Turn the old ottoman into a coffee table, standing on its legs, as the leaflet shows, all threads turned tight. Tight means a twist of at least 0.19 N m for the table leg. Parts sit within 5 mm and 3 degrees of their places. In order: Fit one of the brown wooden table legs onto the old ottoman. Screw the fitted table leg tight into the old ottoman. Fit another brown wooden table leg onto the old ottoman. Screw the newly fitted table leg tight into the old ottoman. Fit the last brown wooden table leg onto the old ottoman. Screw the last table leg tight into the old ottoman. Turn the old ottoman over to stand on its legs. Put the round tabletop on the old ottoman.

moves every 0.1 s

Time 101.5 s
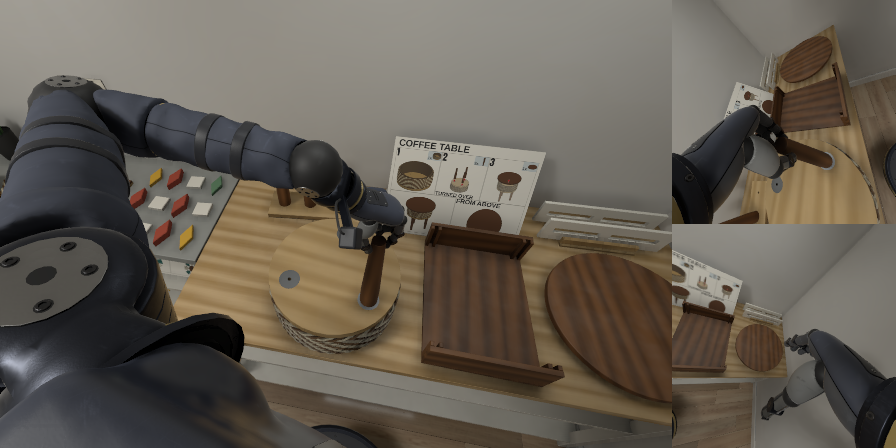C552 R619549261500600500562500578096t515488623i521606624m504606625r487607622l472604602e623541174 L520620332499600501403499475010t517471624i515435625m507456570r490460562l479460556e418560342 E537552

L500500500500537500500i507534484m500500497r500499497l500500498e501491502
L500500500499537499500
L500500500499538499500m500500497r500499497l500499498
L500500500500540500500
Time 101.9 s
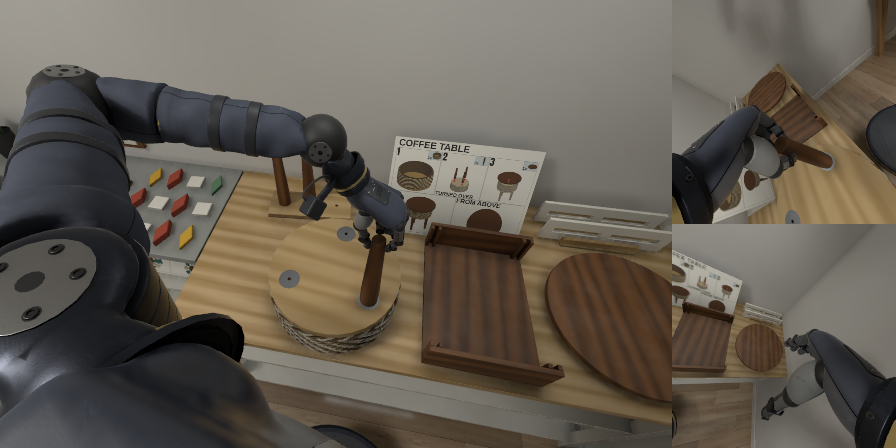C552 R619549261500600500562500578096t515488623i521606624m504606625r487607622l472604602e623541175 L520620332500600500407500536009t517470624i515435625m507456566r490459558l478459553e420557344 E537552

L500500500500545500500t501468486m500500497r500499498l500499498
L500500500500549500500
L500500500500551500500e539506514
L500500500500552500500m500499499r500498499
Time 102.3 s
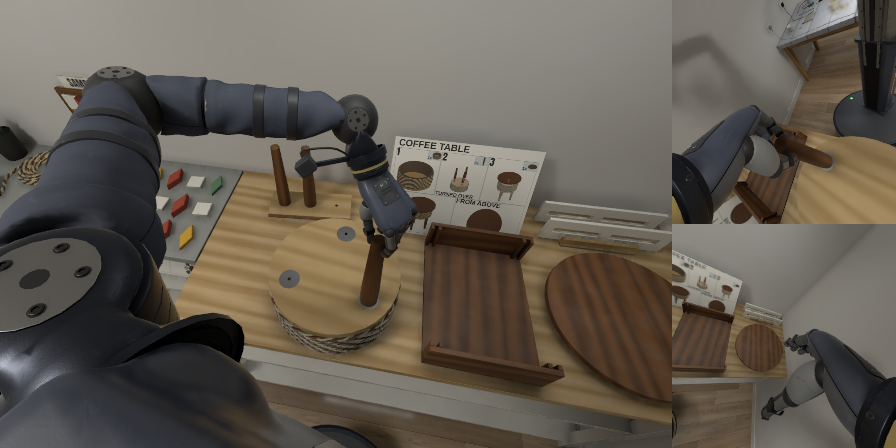C552 R619549261500600500562500578096t515488623i521606624m504606625r487607622l472604602e623541175 L520620332500600500452500588009t517470624i515435625m507456563r490459556l478458551e434560349 E537552

L500500500500552500500e545502511
L499500500500552500500
L499500500501552500500e545495506
L499500500501551501500e545490504
